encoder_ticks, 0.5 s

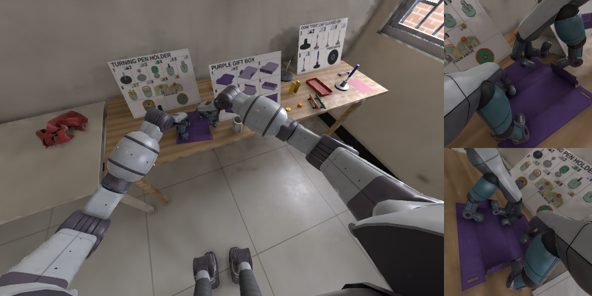R joints 64 29 -55 89 52 -55 -3, 762 -13 24, 3 5 -100, 67 74 6, 30, tips 25 24 133, 25 93 135, 8 55 93. L joints 45 27 -34 99 29 -66 29, 731 99 1, -3 -17 -98, -98 18 0, 30, tips 24 -24 133, 24 -93 135, 8 -54 93. Torso joints 497. Base. Camera 171 -11 669, 53 -8 -85, -16 -99 0
2775,2379,1420,3060,2645,1425,2016,30,25,24,133,25,93,135,8,55,93,2562,2358,1661,3171,2373,1299,2377,30,24,-24,133,24,-93,135,8,-54,93,497,0,0,2048

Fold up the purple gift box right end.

2748,2323,1435,3064,2442,1351,2265,29,26,24,133,25,93,135,9,55,93,2560,2356,1659,3162,2372,1303,2375,36,25,-19,135,23,-98,137,9,-54,93,496,0,0,2048
